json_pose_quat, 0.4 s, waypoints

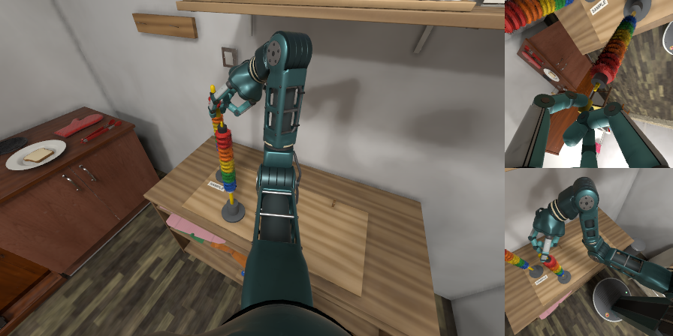R 508 299 515, -18 62 -76, -89 -43 -14, 20, tips 0 -11 144, -19 -11 99, -19 11 155. Base. Head 23 45. Camera 105 31 772, 65 28 -70, 40 -92 0
{"arm": {"position": [0.508, 0.299, 0.515], "rotation": [0.236, -0.806, 0.481, 0.253], "gripper": 0.020, "thumb": [0.000, -0.011, 0.144], "index": [-0.019, -0.011, 0.099], "middle": [-0.019, 0.011, 0.155]}, "base": [0.000, 0.000, 0.000], "head": [0.408, 0.780]}

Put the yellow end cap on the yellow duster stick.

{"arm": {"position": [0.509, 0.290, 0.510], "rotation": [0.239, -0.800, 0.484, 0.262], "gripper": 0.005, "thumb": [0.000, -0.007, 0.141], "index": [-0.018, -0.011, 0.099], "middle": [-0.013, 0.008, 0.153]}, "base": [0.000, 0.000, 0.001]}
